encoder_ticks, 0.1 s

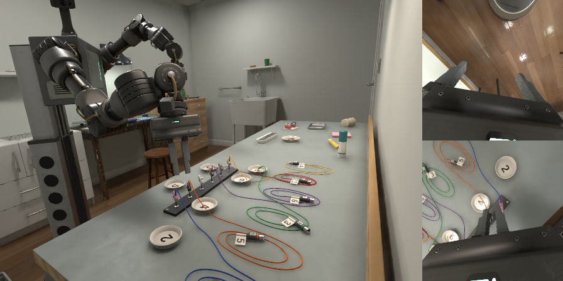R joints 38 36 45 64 -68 -107 -87, 470 -741 914, 4 -34 -94, -100 -9 -1, 14. L joints 123 -20 -128 74 -48 42 -170, 519 -95 1051, 0 0 -100, 0 100 0, 110. Torso joints 754. Camera 451 -1241 1097, 18 96 -24, 98 -20 -6
2482,2459,2563,2779,1276,832,1062,14,3445,1817,595,2888,1502,2530,112,110,754

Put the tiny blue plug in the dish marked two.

2453,2482,2577,2769,1271,861,1054,14,3445,1817,594,2887,1502,2530,111,110,754
